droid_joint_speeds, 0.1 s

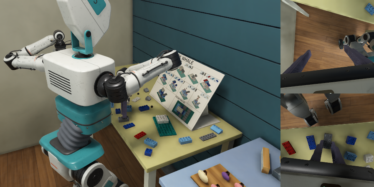R joints 104 15 -115 123 -89 65 -40, 295 -34 825, -1 0 -100, 58 82 0, 29. L joints 114 112 -88 134 -79 114 -155, 219 440 973, 0 0 -100, 0 -100 0, 128. Torso joints 322. Base. Camera -548 -873 1569, 68 58 -45, 65 -76 1

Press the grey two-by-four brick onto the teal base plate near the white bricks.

[-0.07, -0.08, -0.07, -0.01, -0.15, -0.03, 0.12, 0.77, 0.00, 0.01, 0.00, 0.00, 0.00, 0.00, -0.01, 0.00, 0.000, 0.000, 0.000, 0.00]
